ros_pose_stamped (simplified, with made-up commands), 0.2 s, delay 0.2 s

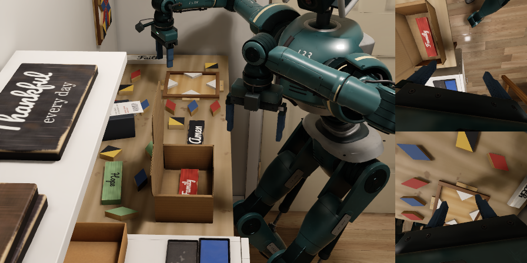R 324 -490 117, -1 -4 -100, 13 -99 4, 64. L 368 250 251, 0 -1 -100, -71 71 -1, 110. Base. Camera 964 1296 978, -34 -78 -52, -92 39 0
right_pose: {position: {x: 0.3238, y: -0.4897, z: 0.1169}, orientation: {x: 0.998, y: 0.063, z: -0.006, w: 0.018}}
right_gripper: {position: 0.0644}
left_pose: {position: {x: 0.3684, y: 0.2495, z: 0.2510}, orientation: {x: 0.383, y: -0.924, z: 0.003, w: 0.001}}
left_gripper: {position: 0.1100}
base: {forward: 0.0000, left: 0.0000, turn_left: 0.000}

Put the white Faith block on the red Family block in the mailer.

right_pose: {position: {x: 0.3138, y: -0.5913, z: 0.1098}, orientation: {x: 0.996, y: -0.080, z: -0.006, w: 0.025}}
base: {forward: -0.0003, left: 0.0001, turn_left: 0.000}
